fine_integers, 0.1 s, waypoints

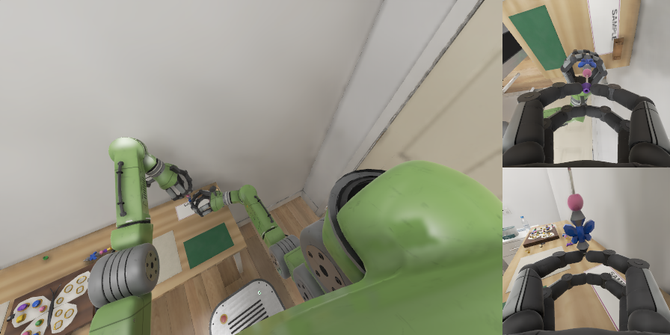R 549 10 111, 40 90 -16, 90 -42 -10, 3, tips 18 -12 131, 18 7 131, -18 6 130, -18 -6 130. L 544 -4 234, -11 -37 -92, 96 -27 -1, 9, tips 18 12 131, 18 -13 131, -18 -5 131, -18 6 131. Base. Camera 101 -39 802, 56 -32 -76, -50 -87 0
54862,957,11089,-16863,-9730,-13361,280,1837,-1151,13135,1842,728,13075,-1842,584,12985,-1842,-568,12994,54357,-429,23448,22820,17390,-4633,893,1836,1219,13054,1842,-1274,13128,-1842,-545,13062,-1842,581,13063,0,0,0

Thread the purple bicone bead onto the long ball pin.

54883,1028,11076,-16861,-9729,-13362,5,1841,-262,12563,1742,-677,12168,-1842,-411,12440,-1842,618,12268,54286,-917,22839,22962,17494,-4396,0,1836,434,12545,1842,108,12323,-1842,754,12262,-1842,-715,12264,23,-1,-3
